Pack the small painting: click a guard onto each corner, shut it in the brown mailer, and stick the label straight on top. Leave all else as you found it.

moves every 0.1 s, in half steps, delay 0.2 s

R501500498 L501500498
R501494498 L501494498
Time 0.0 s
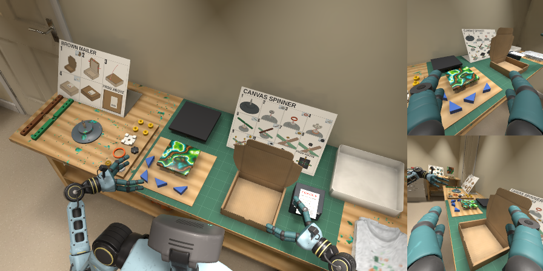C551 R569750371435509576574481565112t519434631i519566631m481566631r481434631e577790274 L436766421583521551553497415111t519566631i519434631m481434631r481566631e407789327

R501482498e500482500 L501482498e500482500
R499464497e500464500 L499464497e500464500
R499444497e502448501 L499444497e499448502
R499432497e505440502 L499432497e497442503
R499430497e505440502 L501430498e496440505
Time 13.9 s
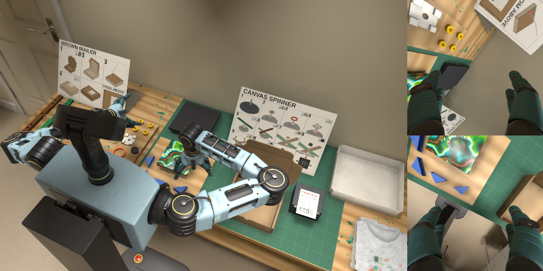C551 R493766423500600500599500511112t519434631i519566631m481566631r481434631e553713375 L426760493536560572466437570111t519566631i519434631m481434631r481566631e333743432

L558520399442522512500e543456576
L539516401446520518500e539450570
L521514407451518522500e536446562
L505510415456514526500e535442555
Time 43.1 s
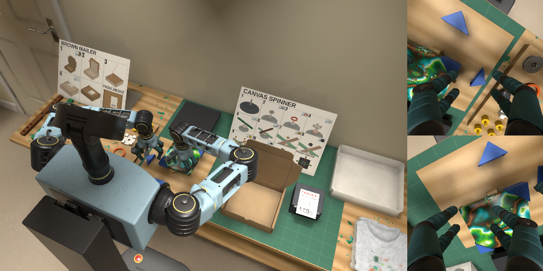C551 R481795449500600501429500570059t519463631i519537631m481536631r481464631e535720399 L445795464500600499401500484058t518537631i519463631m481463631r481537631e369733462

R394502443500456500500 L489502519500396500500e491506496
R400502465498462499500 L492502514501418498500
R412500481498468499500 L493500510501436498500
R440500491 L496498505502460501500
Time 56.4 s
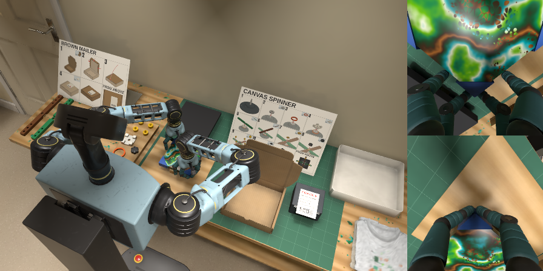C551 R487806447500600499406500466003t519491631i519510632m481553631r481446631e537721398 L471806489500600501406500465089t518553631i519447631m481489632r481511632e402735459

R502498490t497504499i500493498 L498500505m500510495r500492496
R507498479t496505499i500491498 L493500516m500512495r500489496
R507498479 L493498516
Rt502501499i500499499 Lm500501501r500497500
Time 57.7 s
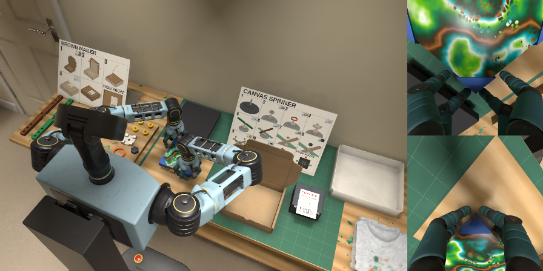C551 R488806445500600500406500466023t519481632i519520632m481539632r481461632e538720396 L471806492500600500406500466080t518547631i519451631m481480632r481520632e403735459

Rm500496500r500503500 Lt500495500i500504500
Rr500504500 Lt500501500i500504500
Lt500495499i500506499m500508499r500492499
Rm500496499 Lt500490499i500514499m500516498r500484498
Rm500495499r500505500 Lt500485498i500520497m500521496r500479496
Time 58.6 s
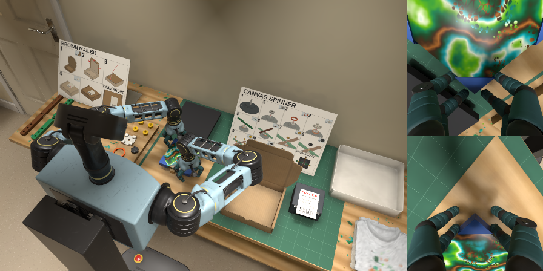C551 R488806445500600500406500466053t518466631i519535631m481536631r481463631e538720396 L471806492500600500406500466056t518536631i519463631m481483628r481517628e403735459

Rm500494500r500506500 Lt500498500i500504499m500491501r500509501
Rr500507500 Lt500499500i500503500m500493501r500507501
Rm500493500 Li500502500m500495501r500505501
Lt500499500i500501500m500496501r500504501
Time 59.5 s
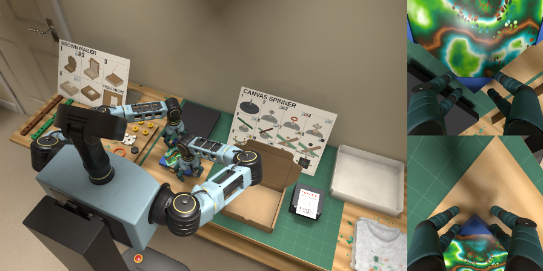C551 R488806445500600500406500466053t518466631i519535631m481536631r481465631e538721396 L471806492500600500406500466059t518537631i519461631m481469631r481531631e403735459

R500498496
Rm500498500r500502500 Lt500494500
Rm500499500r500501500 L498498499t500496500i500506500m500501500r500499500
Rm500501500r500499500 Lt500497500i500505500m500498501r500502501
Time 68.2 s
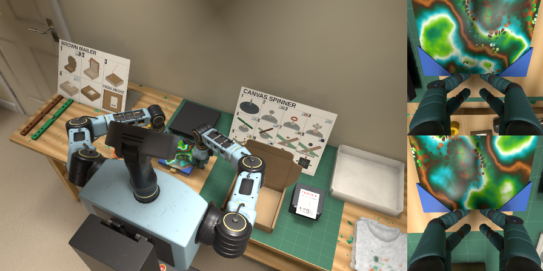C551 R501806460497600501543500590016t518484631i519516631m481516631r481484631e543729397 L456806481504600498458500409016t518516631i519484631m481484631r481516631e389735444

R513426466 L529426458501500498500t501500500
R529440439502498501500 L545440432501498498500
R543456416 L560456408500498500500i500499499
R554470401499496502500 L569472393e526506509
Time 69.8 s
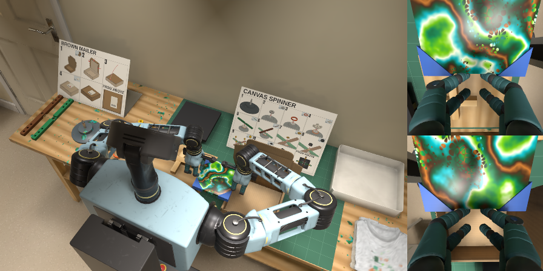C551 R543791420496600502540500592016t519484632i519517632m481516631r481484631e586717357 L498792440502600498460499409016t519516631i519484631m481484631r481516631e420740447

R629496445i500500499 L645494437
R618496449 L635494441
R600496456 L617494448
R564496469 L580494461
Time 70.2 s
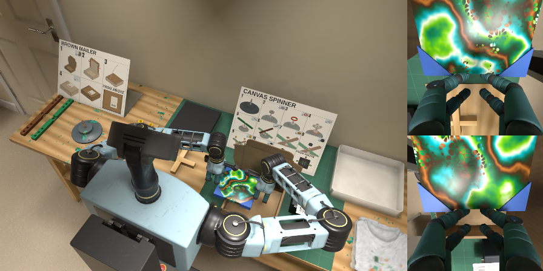C551 R564791411496600502541500591016t519484631i519516632m481516631r481484631e590714340 L519792431502600498460499409016t519516631i519484631m481484631r481516631e442740442

hold
Rt501499501 Lt501500501
hold
L507496494
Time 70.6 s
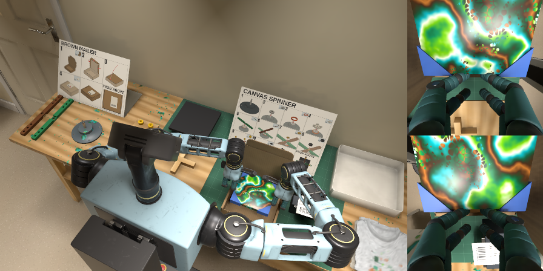C551 R578791405496600502541500591016t519484631i519516631m481516631r481484631e590713332 L533791425502600498460499409016t519516630i519484631m481484631r481516631e455737434

hold
R490502502 L507500494
R494520508 L509518500501498498500i500500501
R496542514500498500500 L511540505
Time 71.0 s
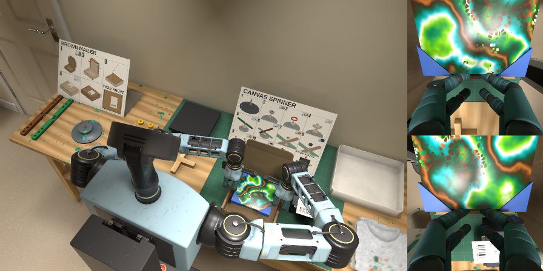C551 R579791405496600501541500591016t519484631i519516631m481516631r481484631e590713331 L534791425503600498459499409016t519516631i519484631m481484631r481516631e456737434

R496558514i500500501 L511558505
R493566510 L508566501
R490564507 L506564496
R488560503 L505558493i500500499
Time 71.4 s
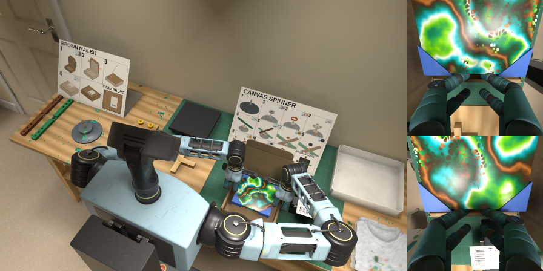C551 R580796406496600501540501591016t519484631i519516631m481516631r481484631e590714334 L534796426503600499460500408016t518516631i519484632m481484631r481516631e456739433

R488554503t501500500 L504564495
R490550507 L506572501
R504498506499500502500t501500499 L504504506500500500500t501501499i500499499r500506506
Ri500501499 Lm500503501r500508508
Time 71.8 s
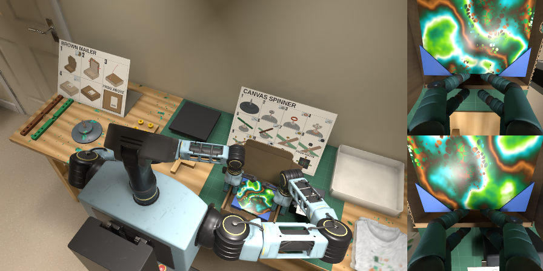C551 R579805405497600501540500592016t519483632i519516632m481516631r481484631e590717337 L534801425502600499461500408016t518516631i519484631m481482631r481512626e457740430

Li500499500r500510510
Lr500504504
R490486493501500498500 Lt501501501r500500501
R490490493t500500501 Lm500499500r500498498
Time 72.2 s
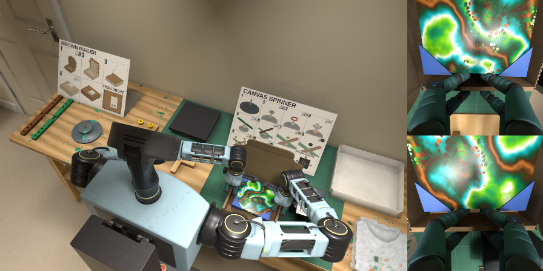C551 R581807407496600501540501592017t519484631i519516631m481516631r481484631e590718337 L535803427501600499461499408017t519517630i519484630m481484631r481518632e458741430

Lr500497498
Li500499501r500498498
hold
Ri500499500
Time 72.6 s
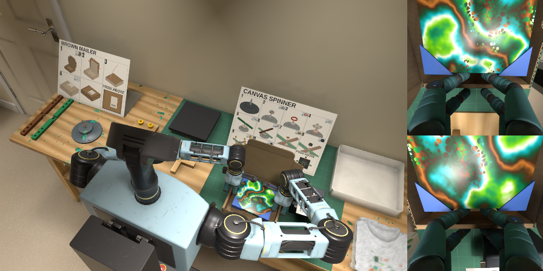C551 R580805406497600501540500592017t519484631i519517631m481516631r481484631e590717336 L535802426502600499461500408017t519517631i519483631m481483631r481518632e457741430

Rt500500499
hold
Lt500499500
Rt500499500
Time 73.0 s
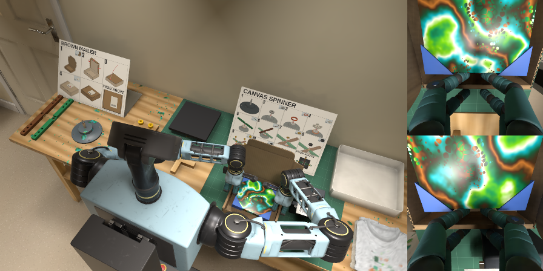C551 R581805406497600501540501592016t519484631i519516631m481516631r481484631e590717337 L535802426502600499461500408018t519517631i519483631m481483631r481517631e457741430

hold
Ri500500501
hold
R493496501t500500501 L499498497499500497500t499500500i500500499
R491496500502500501500 L502500496497502492500
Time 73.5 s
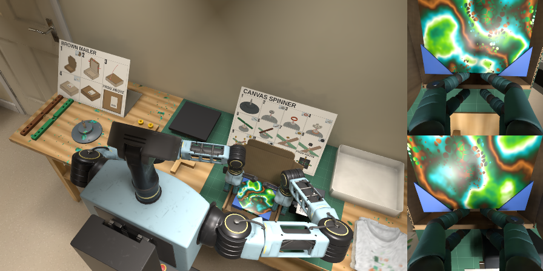C551 R581805406497600501540501592016t519484631i519516631m481516631r481484631e590717337 L535802426502600499461500408017t519517631i519483632m481483631r481517631e457741430

R488496501 L502504496498502490500
R488498501504500502500 L502508496
R488498501i500500499 L502510496t501500500
R488500503503498503500 L502512495
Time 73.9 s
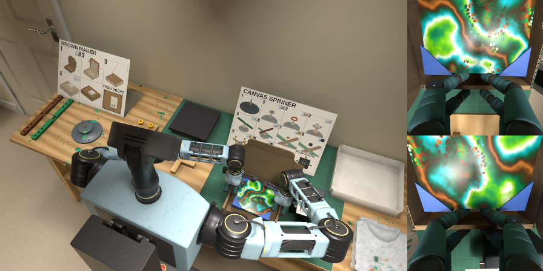C551 R580805406497600501540500592017t518483632i519516632m481516631r481484631e590717336 L535802426504600498460500408017t518517631i519483631m481483631r481517631e456741431

R488502503m500501500 L502512495i500501500
Rt500501499r500499500 L502512495t501500499
R488504503 L504512495
R488504503t501500499 L504512495
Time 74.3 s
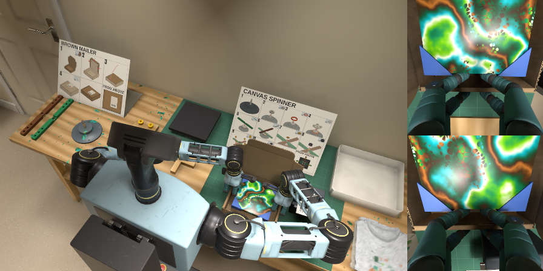C551 R580806406496600502540500592017t518484632i519516631m481516631r481484631e590717336 L535804426506600498460500408017t518517631i519483631m481483631r481516631e455743431

Lt501500500m500501500r500501500
hold
hold
hold
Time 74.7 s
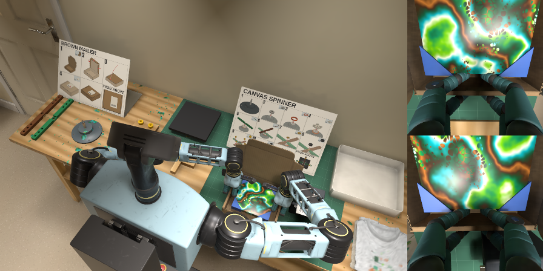C551 R580806406495600502540500592016t518484631i519516631m481516631r481484631e590718336 L535807426506600498460500408017t518517630i519483631m481483631r481517631e455743430

R488506501t501500500 L504506495t501500500i500500501
R489516504t501500501m500501501 L504514495
R489522504t501501500i500496499m500497499r500503499 L504520495m500499500
R489524504t500505498i500491497m500491497r500509497 L504522495
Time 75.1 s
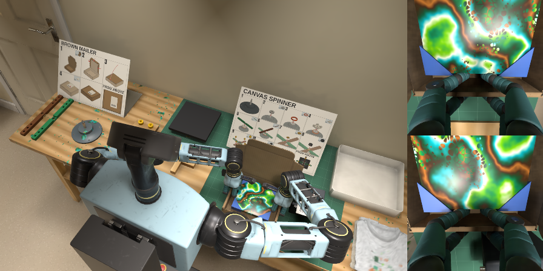C551 R580807406495600502540500592016t518484630i519516631m481516631r481484631e590718336 L535807426506600498460500408017t518517631i519483631m481484631r481517631e455743430

R489522504t500504498m500492497r500508497 L504520495
R489518504t500503499i500495498m500496499r500504499 L504516495t501499501
Rt500500501i500499500m500501501r500499501 L504510495
R490506502m500503501r500497501 Lr500500501
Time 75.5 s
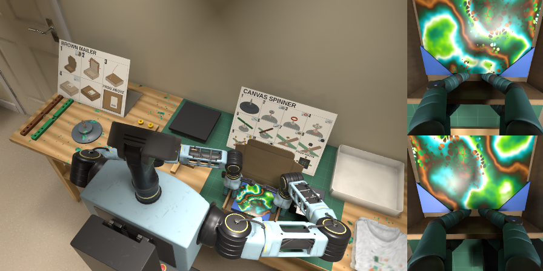C551 R580811406495600502540500592010t518486630i519512630m481510629r481490629e589719338 L535811426506600498460500408017t518517631i519484632m481483631r481517631e456744429

Ri500501500m500504501r500496501 Li500499500
Rt501500500i500501500
Rm500503501r500497501 Lr500499500
Ri500501501 Li500499500
Rt501499500m500502501r500497501 L503502497t501499499
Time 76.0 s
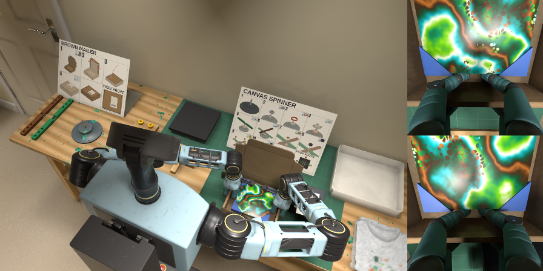C551 R580812407495600502540500592012t518485631i519513630m481512630r481488630e589720338 L535812426506600498460500408017t519517632i519484631m481483631r481517632e456745428

R496498500i500502501m500502501 L497500501
R501494498 L492494503
R502480496 L490476502t501500500i500499500m500500501r500500499
R502462495 L492454503e491482520
R500444496 L493432501m500501500e492476523
R497430497m500501500 L488420501501498498500e490472528
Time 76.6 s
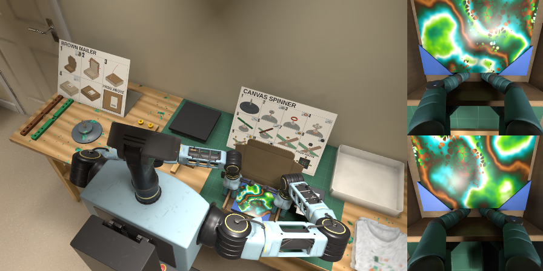C551 R581811407495600503540500592013t519485631i519514631m481514631r481485630e589720338 L534811426506600498460500408017t519516631i519483631m481483631r481516631e455745429

R488414503502504501500t500499500i500501500m500502500r500499500 L474404508497496497500t499500500m500500499
R476400509501506503500 L457392518495494496500
R462386518501510507500 L439380530493492495500
R451376522500512509500 L428374534494490493500
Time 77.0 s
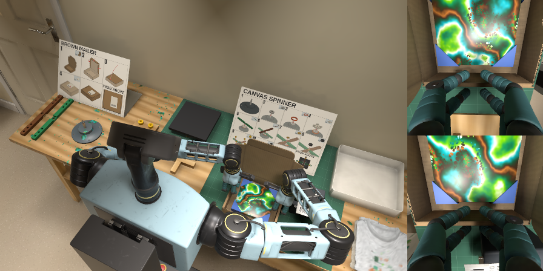C551 R581802406495600503540499592015t519484631i519515631m481515631r481485630e590716334 L533800427508600498460501408017t520516631i519483631m481484631r481517631e452741434

R446370524500514509500 L423370536494490493500
R443368525500514509500e503468512 L423370536494490493500i500501500
R442368527502516510500e503466519 L423370536493490495500
R442368527501516512500 L423370536493490495500e437448544
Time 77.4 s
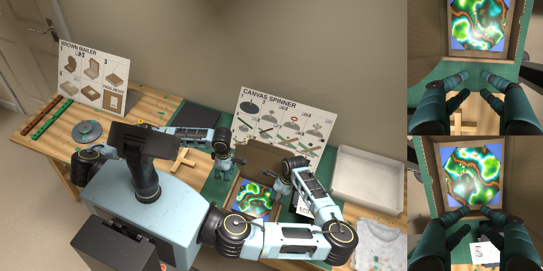C551 R575784409492600505545500589016t519484631i519516631m481516631r481484630e590712333 L524782432512599495465500406017t519516631i519483631m481483631r481517631e442738442

R440368526501516512500 L422370538493488495500e432430546
R442366527501514512500 L422370538493488495500e430414546
R441368531501514512500 L422372542492490494500e426406540
R441372540501514512500 L424378554492490494500e425410531
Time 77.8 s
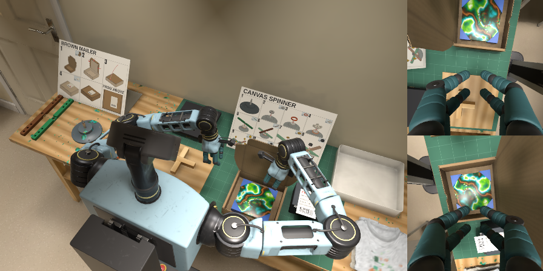C551 R566764414487599507553501585016t519484631i519516631m481516631r481484630e590707335 L513762437516598493470498405017t519516631i519484631m481483631r481517631e432732449

R445388561500514511500 L431396577492490494500e432428520
R451406586500512509500 L440418602493492495500
R458432610501510507500 L452444625495494496500
R465454629502508505500 L459462639497494497500
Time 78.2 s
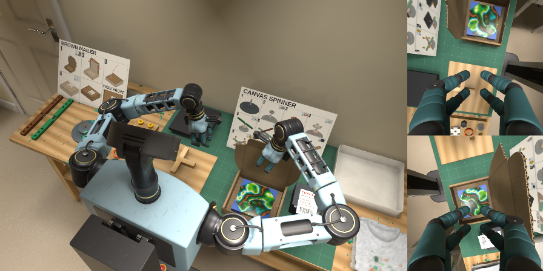C551 R558745420483598509559503581016t519484631i519516631m481516631r481484630e590702342 L502744445520598491475496403016t519516631i519484631m481483631r481517631e420719455

R471470636502508505500 L463476645497494497500
R473478637502508505500 L465480644
R476482625e437482610 L469484631500496496500
R478486606504506502500 L473486611
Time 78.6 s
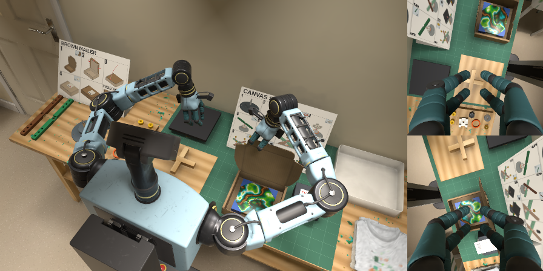C551 R553736438479597509562506578016t519484631i519516631m481516631r481484630e585699360 L496736465522597489478494403016t519516631i519484631m481483631r481517631e415714455

R487490571 L480490574501496498500
R492494538 L489494541
hold
hold
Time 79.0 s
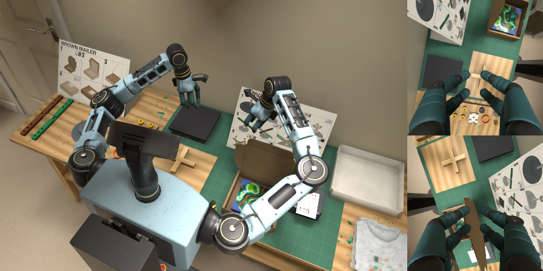C551 R550734455478597510565507576016t519484631i519516631m481516631r481484630e576696376 L492734484524596488480493402016t519516631i519484631m481483631r481517631e417711455

R501498498502500501500
hold
R498500499
hold
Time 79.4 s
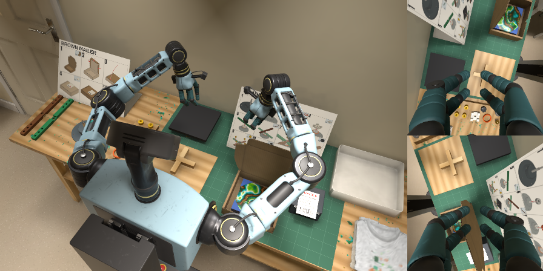C551 R550733457478597511565506576016t519484631i519516631m481516631r481484630e575696377 L492734486524596488481493402016t519516631i519484631m481483631r481517631e418710455

B499494501
B497483502
B494470503
B492459504
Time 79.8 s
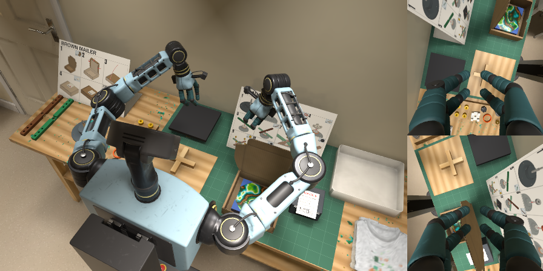C551 R550733458478597511565506576016t519484631i519516631m481516631r481484630e576696377 L492734486524596488481493402016t519516631i519484631m481483631r481517631e418710455

B490449505
B489442506
B488438506
B488436506
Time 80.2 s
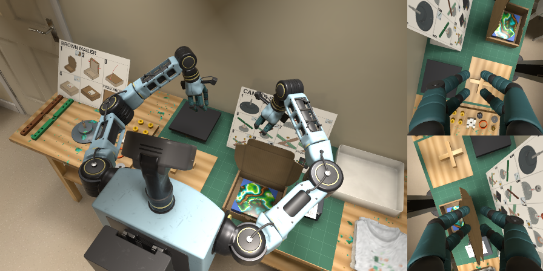C551 R559733451478597511564506576016t519484631i519516631m481516631r481484630e588696368 L501734479525596489482493402016t519516631i519484631m481483631r481517631e430710445

B488437507
B489441506
R499498497 B490448505
B492456504
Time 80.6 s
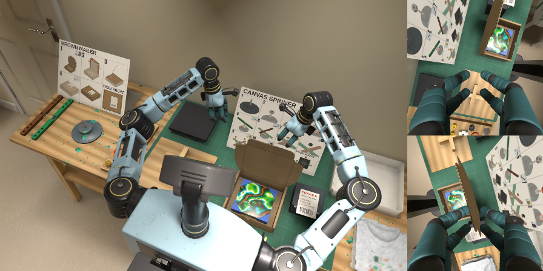C551 R581733435477597511563506578016t519484631i519516631m481516631r481484630e609696356 L522734462525596489484493402016t519516631i519484631m481483631r481517631e449710429

B494467504
B496479503
hold
hold
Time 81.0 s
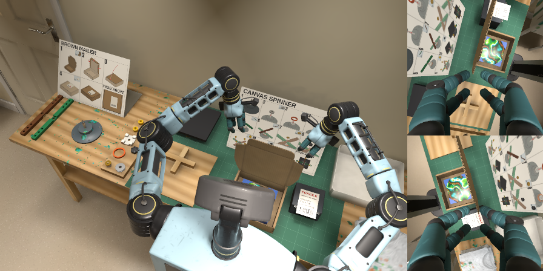C551 R596733425477597511562506579016t519484631i519516631m481516631r481484630e624696346 L537733451524596490485493401016t519516631i519484631m481483631r481517631e463710418

hold
hold
hold
R503504493t500498500i500502500m500502500r500498500 L505502493t500502500i500498500m500499500r500502500
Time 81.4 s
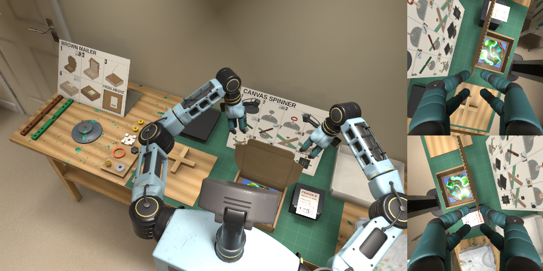C551 R596733425477597510561506579016t519484631i519516631m481516631r481484630e625696346 L537734450525596490485493401016t519516631i519484631m481483631r481517631e464710416

R502524496t500494500i500506500m500506500r500494500 L508522492501500503500t500506500i500494500m500495500r500505500
R498550499499502502500 L512546492501502503500t500505500
R492572503 L517568490i500496500
R487584505 L520582489
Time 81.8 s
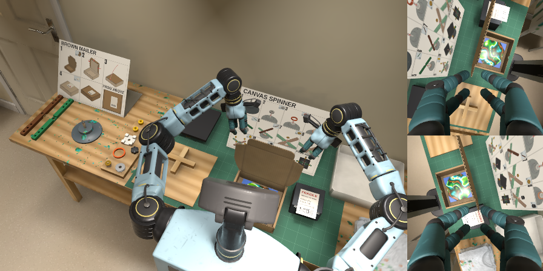C551 R596734424477597511561506579020t519481631i519518631m481518631r481482631e626696345 L538734450525596490485493401020t519519631i519482631m481482631r481518631e464710416

R482588505 L522586490
R478588506 L520588489
R476584505 L518584488
R479576504e493530510 L516576488
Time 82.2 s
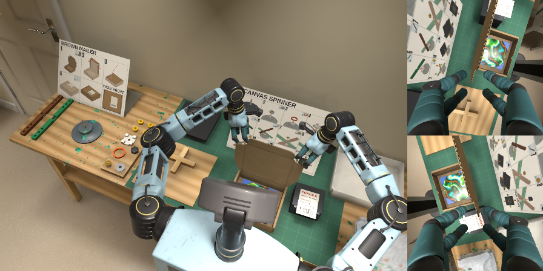C551 R595744425476597510562507578028t519478631i519522631m481522631r481478631e626702346 L540744449523597490485493401027t519522631i519478631m481478631r481521631e465716416

R484554502502500501500e497520507 L512554492
Re496510505
hold
L500502496
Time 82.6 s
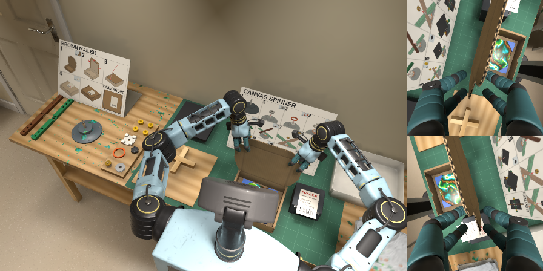C551 R592758427476597510562507578028t519478631i519522631m481522631r481478631e625706347 L543758448523597490485493401027t519522631i519478631m481478631r481522631e466721415

hold
hold
hold
hold
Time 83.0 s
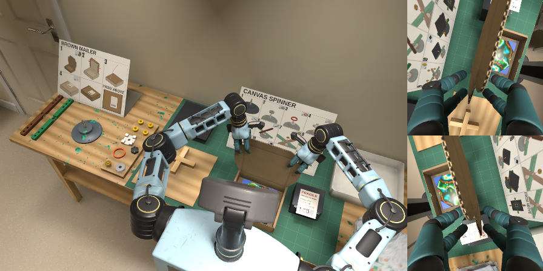C551 R591759427476596511562507578028t519478631i519522631m481522631r481478631e626707347 L544759447523597490485493401027t519522631i519478631m481478631r481522631e466722415

hold
R498498499
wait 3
R496500498497514501500 L499498497497486501500
R495500498492528503500 L499498497494472504500
R492498499489544504500 L497498497489454504500
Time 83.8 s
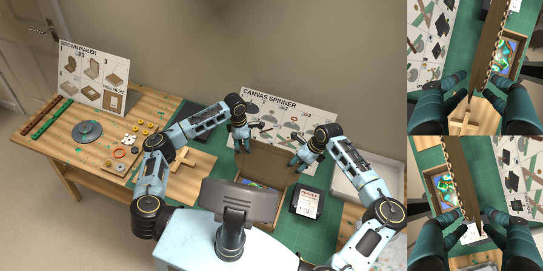C551 R591759427476596511562507578028t519478631i519522631m481522631r481478631e625707347 L544759447524597490485493401027t519522631i519478631m481478631r481522631e466722415

R491498496486556507500 L498498495486442507500
R488498493484566506500 L499498488484434506500
R485498489483570508500e499492502 L501498483483430508500e498502499
R481498489482570507500 L503498477484430506500e497502501
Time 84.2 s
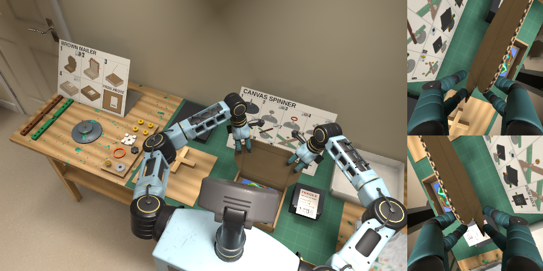C551 R591759427476597511575512565028t519478631i519522631m481522631r481478631e625707347 L544759447523597490504489401027t519522631i519478631m481478631r481522631e466722415

R474498489483568508500i500499500m500498500 L509498475484432506500
R468498493486558507500t500504500i500494499m500490498r500505499 L516500474485442504500m500504500
R466500498489548506500t500507498i500489496m500482495r500511497 L525500474488452503500m500507499
R463500505492532503500t500509497i500485494m500475492r500515495 L528502475490466502500t501497499i500504499m500508498r500497499
